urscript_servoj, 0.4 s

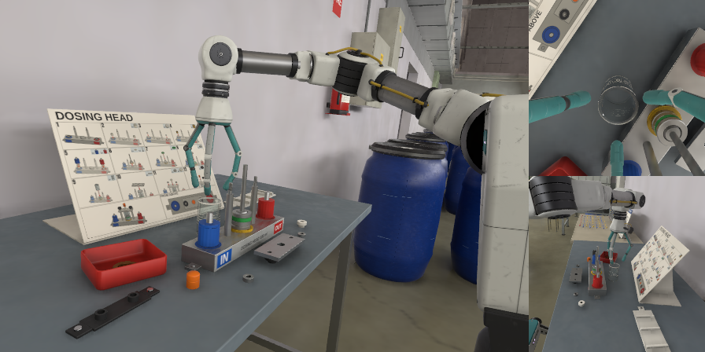R joints 118 25 -107 76 -70 87 46, 616 -52 118, 0 0 -100, -100 -4 0, 67, tips 0 -40 199, 34 20 200, -34 20 200. Torso joints 256. Base. Camera 113 584 308, 48 -85 -19, -86 -51 9
servoj([2.0642, 0.4357, -1.8663, 1.3261, -1.2213, 1.5262, 0.7974])
rq_move(158)
set_thumb([0.000, -0.040, 0.199])
set_index([0.034, 0.020, 0.200])
set_middle([-0.034, 0.020, 0.200])
set_torso([0.256])
set_base([0.000, 0.000, 0.0000])

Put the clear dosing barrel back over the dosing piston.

servoj([2.0059, 0.4437, -1.8862, 1.3564, -1.2638, 1.4610, 0.8161])
rq_move(157)
set_thumb([0.000, -0.039, 0.200])
set_index([0.035, 0.020, 0.200])
